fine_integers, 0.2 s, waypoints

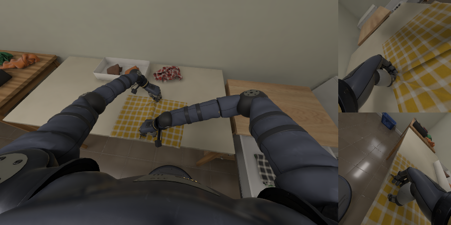R 335 156 837, 0 0 -100, 4 100 0, 34, tips 15 22 124, 21 71 125, 4 71 125, -13 72 122, -28 74 110. L 606 178 817, 0 1 -100, 3 100 1, 0, tips 11 -51 120, 18 -59 126, 3 -58 125, -13 -52 122, -27 -54 109. Base. Head 8 58. Camera 118 10 1461, 52 7 -85, 14 -99 0
33485,15572,83657,-574,-31398,-66,3354,1528,2248,12412,2109,7095,12520,375,7109,12512,-1264,7180,12184,-2756,7366,10961,60636,17844,81681,502,31410,104,0,1124,-5077,11958,1792,-5940,12552,310,-5804,12527,-1272,-5167,12192,-2714,-5401,10902,0,0,0,1394,10128

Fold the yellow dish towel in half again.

33542,15284,82242,-578,-31396,-67,3364,1557,2198,12410,2110,7072,12521,372,7102,12516,-1263,7234,12181,-2772,7401,10962,60645,17849,81678,493,31407,101,0,2011,-7502,10475,1994,-3642,11551,443,-4633,12011,-1271,-5151,12190,-2704,-5398,10902,8,0,0,1394,10122
